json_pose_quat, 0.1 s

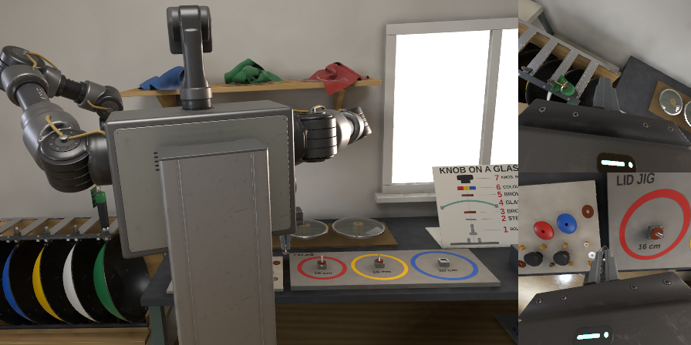R 379 -279 907, 0 0 -100, -13 -99 0, 4. L 633 200 1170, 71 0 -71, 0 -100 0, 0. Base. Camera -852 98 1497, 94 -23 -26, -25 -97 -5
{"right": {"position": [0.379, -0.279, 0.907], "rotation": [0.000, -0.998, 0.064, 0.000], "gripper": 0.004}, "left": {"position": [0.633, 0.200, 1.170], "rotation": [0.001, 0.924, -0.002, 0.383], "gripper": 0.000}, "base": [0.000, 0.000, 0.000]}

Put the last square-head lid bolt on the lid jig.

{"right": {"position": [0.363, -0.339, 0.907], "rotation": [0.001, -0.995, 0.103, -0.001], "gripper": 0.000}}
